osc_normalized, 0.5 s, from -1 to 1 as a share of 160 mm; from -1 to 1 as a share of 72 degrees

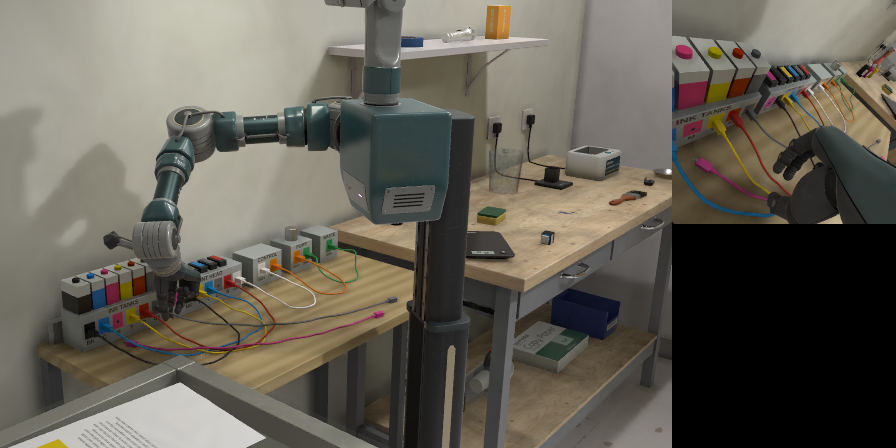R 470 -89 97, 6 -7 -100, -53 -85 2, 21, tips 15 29 125, 24 64 126, 6 64 125, -10 40 66, -22 39 60. Base. Camera 602 1445 746, -29 -91 -29, -95 30 2

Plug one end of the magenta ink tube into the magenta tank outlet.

[0.092, -0.063, -0.045, 0.006, 0.013, -0.056, 0.73, -0.001, 0.021, 0.000, -0.004, -0.020, 0.001, -0.001, -0.011, 0.000, 0.000, 0.000, 0.008, 0.005, -0.002, 0.000, 0.000, 0.000, 0.000]
